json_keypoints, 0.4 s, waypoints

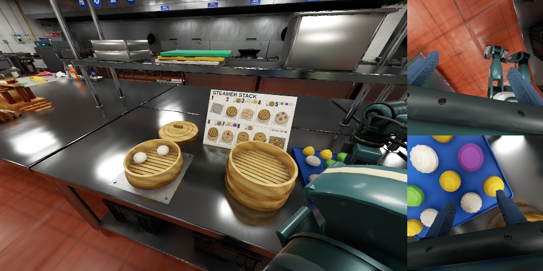R 122 -623 921, -7 -2 -100, -38 93 1, 65. L 372 403 1208, 0 0 -100, 0 -100 0, 110. Base. Head -32 34. Camera 104 -47 1284, 70 -44 -56, -53 -85 0
{"right": {"points": [130.5, -620.5, 1040.6, 137.7, -662.3, 920.5, 105.7, -583.6, 921.3]}, "left": {"points": [371.9, 402.7, 1328.2, 371.9, 337.7, 1208.3, 371.9, 467.7, 1208.2]}, "base": [0.0, 0.0, 0.000], "head": [-0.558, 0.594]}

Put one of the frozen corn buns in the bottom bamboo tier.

{"right": {"points": [30.1, -701.5, 990.9, 33.1, -745.0, 871.3, 5.9, -664.6, 871.5]}, "left": {"points": [371.9, 402.5, 1328.1, 371.9, 337.6, 1208.1, 371.9, 467.6, 1208.1]}, "base": [-0.1, 0.0, 0.000]}
